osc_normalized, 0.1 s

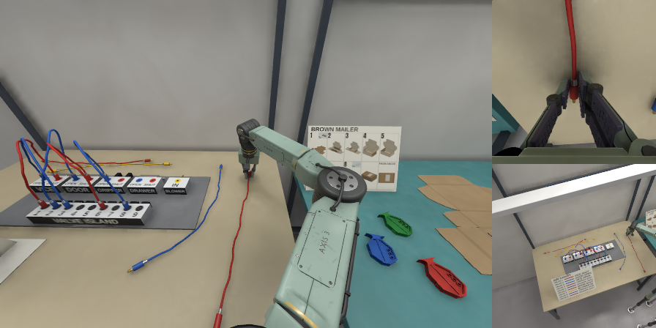R 878 5 22, 21 -2 -98, 12 99 0, 15. Base. Camera 244 3 516, 82 2 -57, 3 -100 0

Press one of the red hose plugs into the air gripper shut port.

[0.000, 0.000, 0.000, 0.000, 0.000, 0.000, 1.00, 0.000, 0.000, 0.000]
